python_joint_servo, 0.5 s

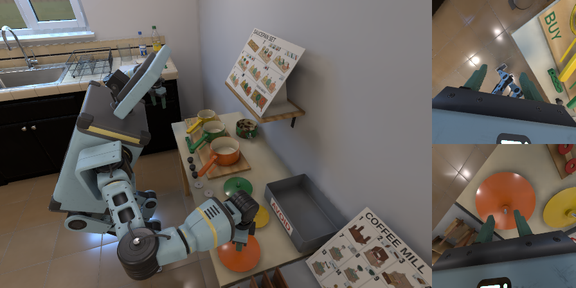R joints 127 82 -95 98 -90 89 -134, 456 -525 834, 0 -1 -100, 50 86 -1, 42. L joints 128 99 -73 136 105 -106 -100, 300 424 935, -1 0 -100, 66 -75 -1, 70. Torso joints 314. Base. Camera 252 -892 1602, 24 75 -62, 95 -31 -1
right.servo_j([2.214, 1.436, -1.658, 1.711, -1.573, 1.554, -2.339])
right.gripper.move(0.042)
left.servo_j([2.228, 1.729, -1.273, 2.373, 1.841, -1.849, -1.740])
left.gripper.move(0.070)
torso.move(0.314)
base.move(0.000, 0.000, 0.000)

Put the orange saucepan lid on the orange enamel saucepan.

right.servo_j([2.137, 1.427, -1.684, 1.704, -1.590, 1.450, -2.334])
right.gripper.move(0.036)
left.servo_j([2.227, 1.730, -1.273, 2.372, 1.841, -1.848, -1.741])
